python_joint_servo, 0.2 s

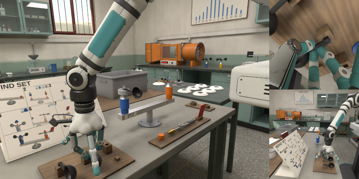R joints -44 58 84 1 38 130, 492 424 53, 0 0 -100, 7 -100 0, 5, tips 0 -11 148, 111 -36 131, 7 9 149, -7 8 150, -111 -36 131. Torso joints 796. Base. Camera -9 616 380, 77 -60 -22, -62 -79 -3
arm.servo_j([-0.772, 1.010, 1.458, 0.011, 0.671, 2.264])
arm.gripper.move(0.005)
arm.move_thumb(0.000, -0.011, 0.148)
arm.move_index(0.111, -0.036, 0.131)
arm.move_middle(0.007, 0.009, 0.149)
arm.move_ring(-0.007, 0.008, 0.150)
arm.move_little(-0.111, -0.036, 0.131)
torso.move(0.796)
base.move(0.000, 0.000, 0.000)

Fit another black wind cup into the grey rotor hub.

arm.servo_j([-0.772, 1.011, 1.457, 0.011, 0.671, 2.264])
arm.gripper.move(0.000)
arm.move_thumb(0.000, 0.007, 0.136)
arm.move_index(0.109, -0.035, 0.133)
arm.move_middle(-0.003, -0.005, 0.137)
arm.move_ring(0.004, -0.006, 0.137)
arm.move_little(-0.109, -0.036, 0.133)
